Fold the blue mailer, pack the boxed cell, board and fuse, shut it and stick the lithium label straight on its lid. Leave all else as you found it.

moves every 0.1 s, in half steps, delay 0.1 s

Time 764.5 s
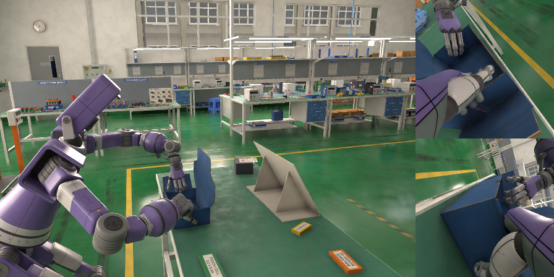C514 R482664550550578537458484589003t516535622i519554623m504554624r488554621e426622456 L457656616502599515470486594000t564404580i523420605m505416611r487422606e384596659

R502510501508500477500i503487494r501491496
R500520500t500520493i503490496m501491495r500494497
R500524500499504487500t499507498i500497499m501497499r500498499
R499524502495506486500t499500500i497500500m500501500r500501500 Li502499501
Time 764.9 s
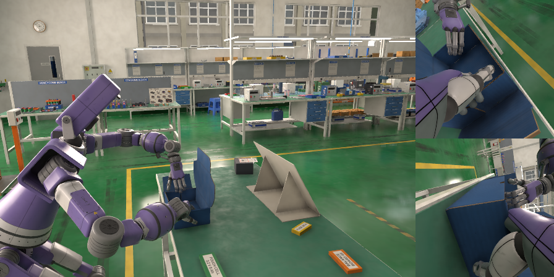C514 R483664551557572539457485589004t518534623i520553624m503553624r488554622e423624454 L457656616502599516470486594000t564404580i523420605m505416611r487422606e384596659

R499522502t499499500i498501500m500501500r500501500
R498516501501502490500t499498500i498501499m500501499r500501500
R498502499503500490500t499498499i498502499m500502499r500502499
R499486502502500494500t499494500i499506500m500507500r500508500
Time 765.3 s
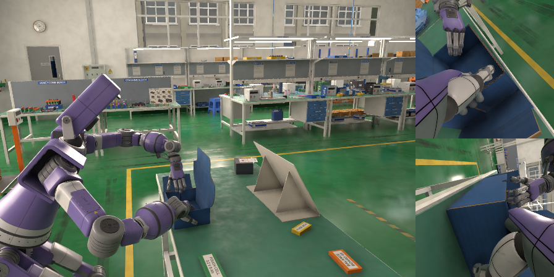C514 R483664550558573536459488590009t517533623i517556624m503556625r488556622e423623454 L457656616501599516470486594000t564404580i523420605m505416611r487422606e384597658

R503466503492504508500t499493501i501509501m500510500r500509500 Li501498501
R507452504479510525500t499496502i503507502m500508501r500508500e538456519
R508444502473512538500i503504501m501504500e549448532
R506444500472508540500i503502501m501502501
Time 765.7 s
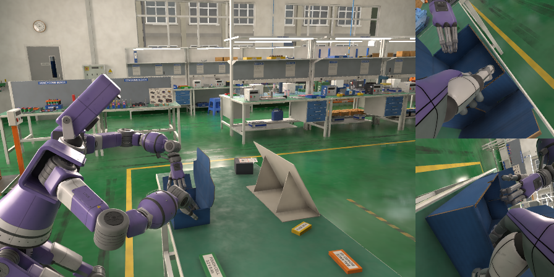C514 R483657550550583526464492593024t516526624i518565625m503566625r488566622e427618455 L457656616501599516470486594000t564404580i523419604m505416611r487422606e384596659

R501442496472506542500 Li501500502
R498450493473506544500
R491470481475504547500 Lr498497502
R483494470478500542500
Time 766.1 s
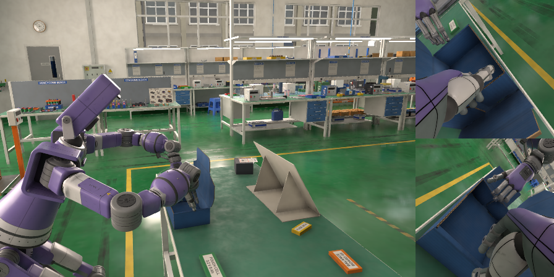C514 R481645548521598506469500595025t516527624i521566625m504567626r488567622e437608465 L457656616501599515470486594000t564404580i523420605m505416611r487422606e384596659

R487502478486500527500 Lr498497501
Li502499501
hold
hold
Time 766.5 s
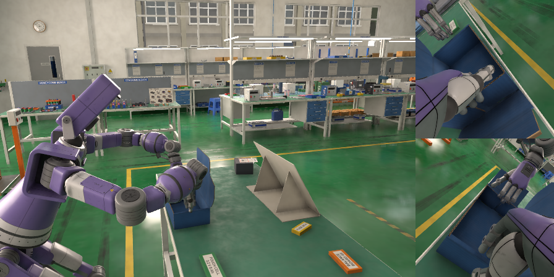C514 R478645544504600498469503595025t516527624i521566625m504567626r488567622e439606469 L457656616501599515470486594000t564404580i523420605m505416611r487421606e384596659

R500510500
R500518500500502500500
R501522498
R501520496
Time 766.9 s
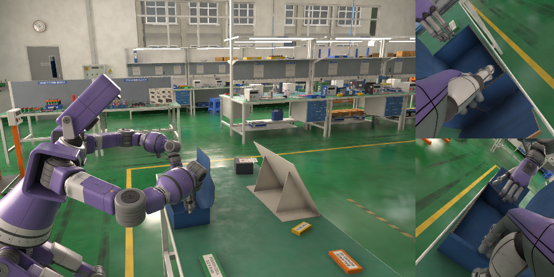C514 R478648544504600498470503595025t516527624i521566625m504567626r488567622e439607469 L457656616501599515470486594000t564404580i523420605m505416611r487421606e384596659

R503520497 Lr499499501
R504528495i501501500
R504534493
R505540491
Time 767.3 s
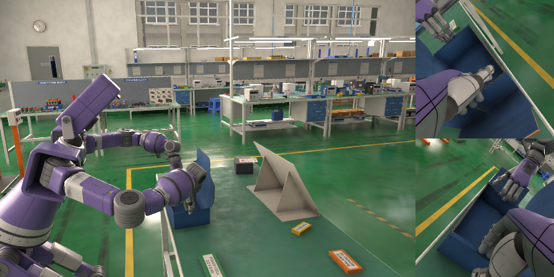C514 R478649544504600500470501595024t516527624i521565624m504566625r488567622e438608468 L457656616501599516470486594000t564404580i523420605m505416611r487421606e384596658

Ri500503501
Ri500503502 L498518501505502504500
R503538490
Ri500504503
R505534491e499500498 L498514501
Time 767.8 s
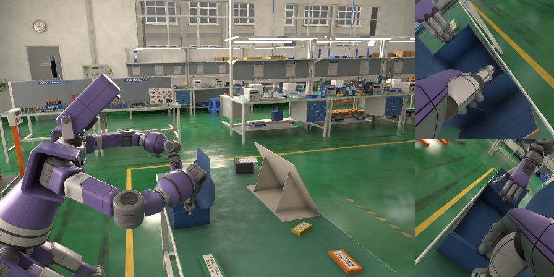C514 R478649544504600501470500595024t516527624i521565624m504566625r488567622e438608468 L457656616502599516470486594000t564404580i523420605m505416611r487421606e384597658

R504510495i501505503m500502501 L498498501
R499488504t499497500i501509503m500505501r499504500 L498476501
R490482537496500501500t499491500i501515501m500509500r499509500 L499444504502502499500i501500501r500500501
R478484571499500502500t500486500i500516499m500513500r500512500 L497418512498502493500i499501499r501501500
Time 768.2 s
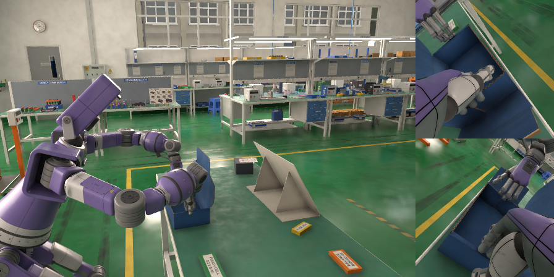C514 R478648544503600499470502595028t515526624i521569627m504568626r488568622e439607468 L456654617500599517470484594000t564404580i525419606m505416611r486420607e384596659

R475494584501500504500t500487500i499510498m500512499r500512500 L492412521489500487500r501501499e468470520
R478506581503500505500t500492500i499503499r500508500 L491416526484500481500e451476526
R483536562m500503500 L491432525484502481500i499500500
R488568536e498526522 L493452517489502487500
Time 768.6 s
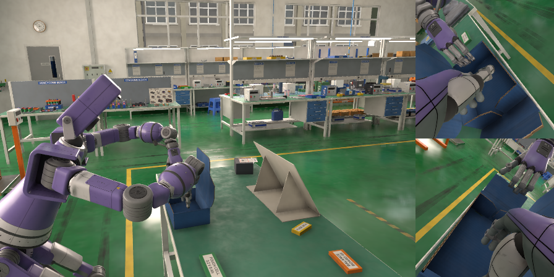C514 R473646561500600499470501595056t515512624i521584626m504582625r487582622e442608479 L456636620510599510469493595000t564404580i524420605m505416611r487421606e377590663

R495584517 L497476510496500493500
R498584508 L501494502499500498500
R496564505
R499542502 L500502500
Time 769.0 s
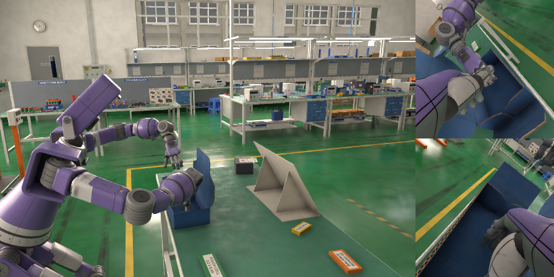C514 R472662566500600500470500595058t515511624i521583626m504583625r487583622e441615483 L455629623517598505470500595000t564404580i523420605m505416611r487421606e373589665

R500528500
R501530498
R501532498
hold
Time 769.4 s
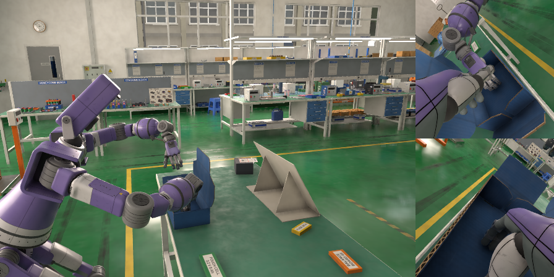C514 R471667567500600501470499595057t515510624i521582625m504582625r487583622e441617484 L454629622517598505470500595000t564404580i523420605m505416611r487421606e373589665

Rt500502500i500502500
Rm499502500
Ri500503500
Rt500503501m499503501
L506502502
Rt500504501i499503501 L506502500
Rm500503501
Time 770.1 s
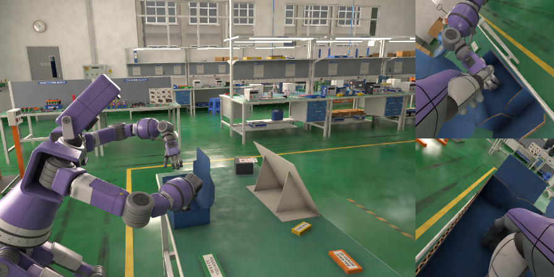C514 R472667567500600500470500595058t515509624i521582625m504582625r487583622e441617484 L455629622517598505470500595000t564404580i523420605m505416611r487421606e373589665

L504502501
R499532496i499504500
Rt500504500
Lt503503501i500499502
Lt512520513i500494511m500497503r500499502
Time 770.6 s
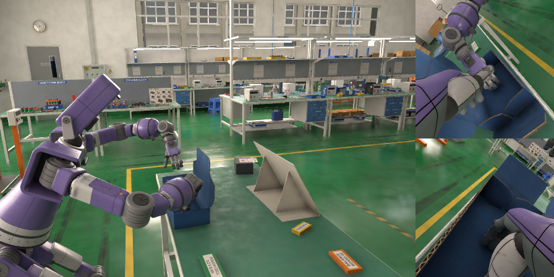C514 R472667567500600500470500595057t515510625i521582625m504583625r487583622e441617484 L455629622517598505470500595000t564404580i523420605m505416611r487421606e374589664

Lt507551532i499485518m500492507r500493508
Lt479578541i499478514m499486510r500483513
Lt443584529i498486507m499482510r501480512
Lt451558512r501484507
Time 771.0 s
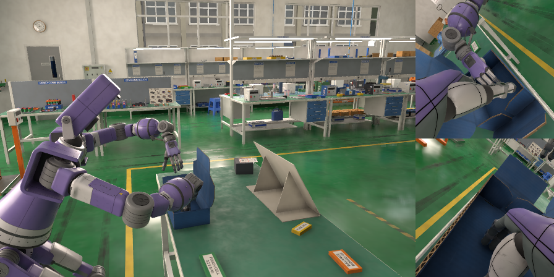C514 R472667567501600500470500595058t515510624i521583625m504583625r487583622e441617484 L455629622517598505470500595033t570452612i522402623m505407619r487412615e374589665

Rm500502501 Lt466530499i499499501
Rt500504500 Lt488512497i500498500r500495500
Lt494505498
hold
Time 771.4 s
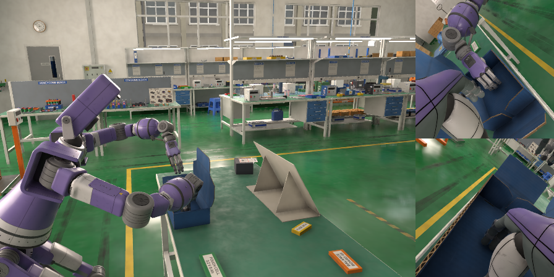C514 R472667567501600500470500595058t515510624i521583625m504583625r487583622e441617484 L455629622517598505470500595096t517510624i521395624m504394625r488396622e374589665

Ri498504501 L501506511494502498500t499494501i500508501m500506500r500506500
Rm501502502 L498512531483504495500t499488501i500512501m500511500r500512500
L496518545473504493500t500484501i500510500m500512500r500513500
L495520548471504492500t500487500i500506498m500512500r500512500
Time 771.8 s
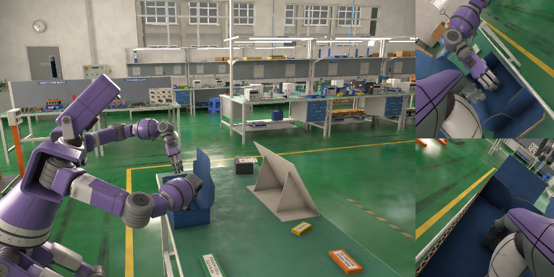C514 R472667566500600501470499595057t515511624i521583626m504583625r487583622e441617484 L454630625519598500472506596089t515506624i521403627m504400625r488401621e371591665

L496522546471504492500t500487500i500507499m500512500r500513500
L496522546471506492500t500493500i500511500m500511500r500505500
Rt499505501i500502500m500503501 L498520545471506492500t500495500i500506500m500505500r500505500
L498520545473504493500i500505500m500504500r500503500
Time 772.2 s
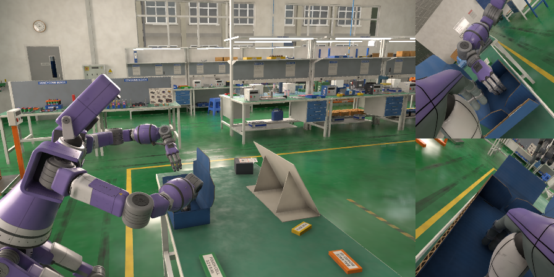C514 R472667567501600501470499595058t515510624i520584626m504583626r487583622e441617484 L453634634524594477476529593060t515490624i521414625m504416625r488415621e367597667

Ri500502499 L497522541474504491500t500495500i500502500m500501500e507522496
Rt500505500m499500500 L497524532474504491500t500499500m500502500
Rt500510499i501498500m500498500 L500532523477504494500t500495500i500503500m500502500
R499532496t500515498i501494500m500496499 L504546509485504496500t500501500i500501500m500501500e519542484
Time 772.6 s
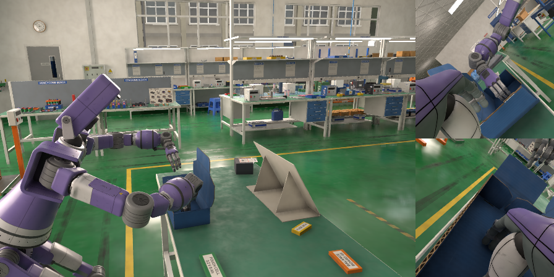C514 R472667567501600500470500596059t515510625i520585625m504583625r487583622e441617484 L452637642530585457482549585052t515486624i521419625m504419625r488418621e367603665

Rt501517498i501493500 L507554498488502497500e517546482
Rt500514499i500494500m500497500 L507558491488502497500i500499500m500499500e518546480
Rt500510499i500494500m500501500 L511546482481504495500e524550471
Rt500507500i500495501 L518528465467506491500e536558460
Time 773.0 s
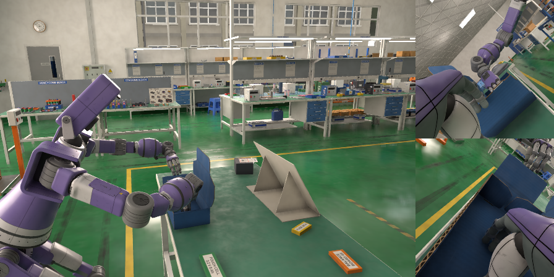C514 R472667567501600500471500596057t516511624i521586625m504579624r487583622e441617484 L452648642532579447486559580052t515486624i521420625m504420625r488418621e371612662

Rt500506500i500496500m500502500 L523512453458508488500e545560448
Rt500505500i500497500 L525504447456508486500e551556442
Rt500504500i500498500m500501501 L526498443458508486500e549546441
L527496441465506490500e542536445
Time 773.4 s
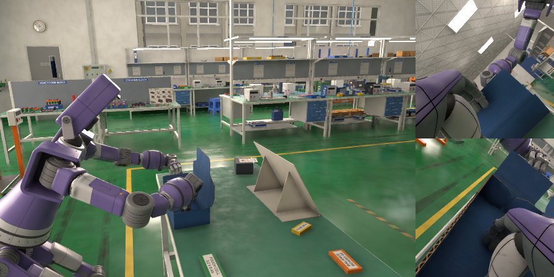C514 R472667567500600500471500596058t515510624i520585625m504581625r487583622e441617484 L456650633534561428494577563053t515487624i521420625m504419625r488418621e381624651

Rt500503500i500499500 L528498437484504498500e514534462
Rm500502500 L528498435513498506500e479532492
L525498440533494509500
Rm500502501 L518498451542492512500
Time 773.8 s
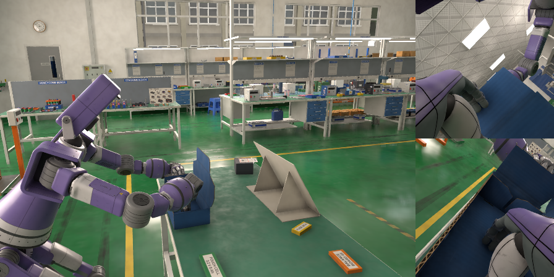C514 R472667567501600500470500596058t516509624i521585625m504580625r487583622e441617484 L462649618534548419499586551053t515487624i521419625m504419625r488418621e384632643

Rt500503501 L514502462548490515500i501500500
L512504472548490515500
Rt500502501i501500501 L511504474546490515500
L511506474546492515500
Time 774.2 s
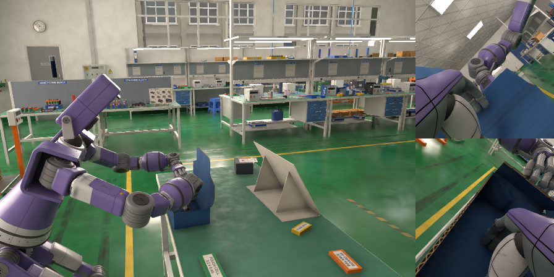C514 R472667567501600500470500596058t515509624i520585625m504580625r487583622e441617484 L464649610532575443488563576052t515487624i522420625m504419625r488418621e378630650

Rt500504500i500499501 L513508468548492515500e516458517
Rt500505500 L514508462548492515500i500498500e529456508
Ri500498500 L515512467546492515500e534462499
L512516478540492513500i499499501e533468494
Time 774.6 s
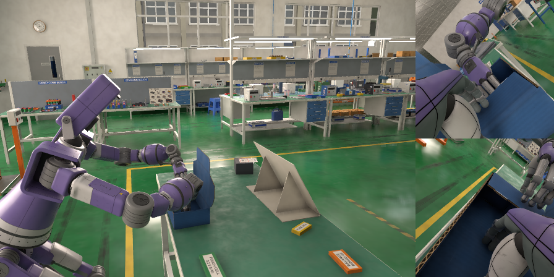C514 R472667567501600501470500596058t516510624i521585625m504581625r487583622e441617484 L466651604525593475477531592053t515487624i522419625m504419625r488418621e381621653

L507518489532492505500i499506500m500506500r500506500
Rt500504500i500499500 L501518498519496491500i500512500m500511500r500511500
Rt500503500 L496520505509500482500t500499500i500512500m500512500r500512500
L495518509502502478500i500512500m500505500r500505500
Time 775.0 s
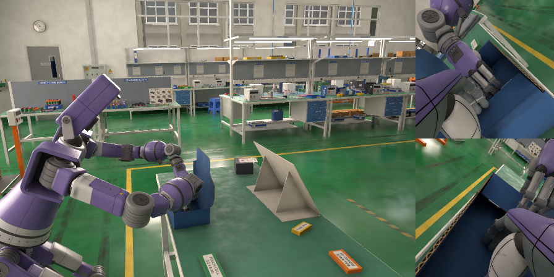C514 R472667567501600500470500596058t516510624i521585625m504581625r487583622e441617484 L467654602524597499472508596051t515489624i521422626m504425625r488424622e384617653

L495514509501502475500i500502500m500501500r500505500
L496512507501502475500t500490500i500503499m500500499
Rt500502500 L495512509500504477500t500492499
L497514510500504477500t501492500i500507499m500503500r500503500
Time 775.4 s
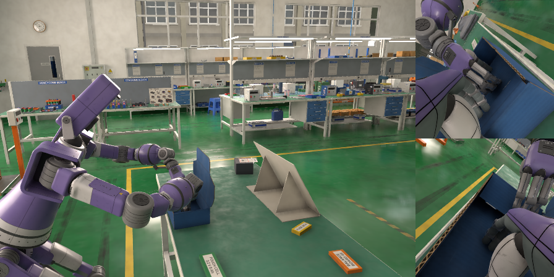C514 R472667567501600501470500596058t515510624i520585625m504581625r487583622e441617484 L466656603541591500475512596043t515487624i521427626m504430625r488432622e377620656

L497516510500504477500i500509498m500503500r500503500
Ri500500501 L495516509500504477500m500503500
L495516509501504475500
L498516508501504475500
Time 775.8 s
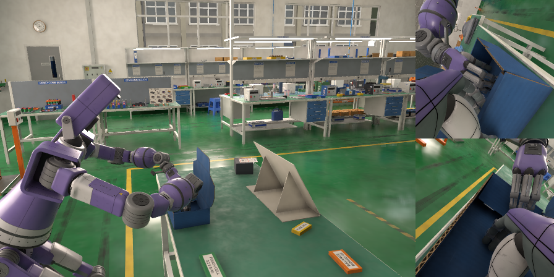C514 R472667567501600501470499596059t516509624i521585625m504581625r487583622e441617484 L466658604556583498480516597035t515481624i521428625m504433625r488436622e369623658

L498518506500506477500t500495499i500508499m500503500r500503500
L499518504502506478500t500494499
L499516504501504482500t500493499i500508500m500503500r500503500
Lt501492499i500507499m500503500r500503500
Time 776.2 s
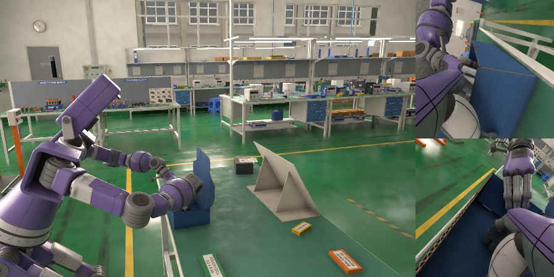C514 R472667567500600501470499596058t516510624i520585625m504581625r487583622e441617484 L465660605568573497486518597029t515477624i521432625m504435625r488437622e363626658

L503506503501500498500t502491498i500508498m500504499r500503500
L504504501t502489498i500508498m500505499r500503500
hold
Lt502494499i500504499m500502500r500502500
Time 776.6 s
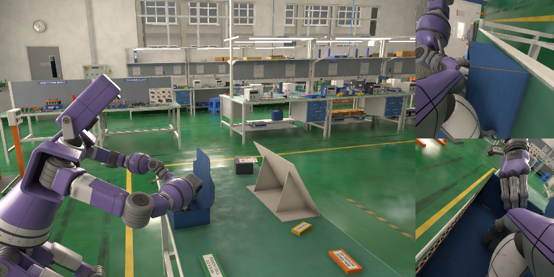C514 R472667567500600501470499596058t516509624i520585625m504581625r487583622e441617484 L465661605573568497488518598019t515473623i521438624m504440624r488442622e361627658

Lt502497500i500501500m500500501
L502506499t502500500i500500501m500499500
L502514499t502501500m500499500
L504522501i500501500m500499500
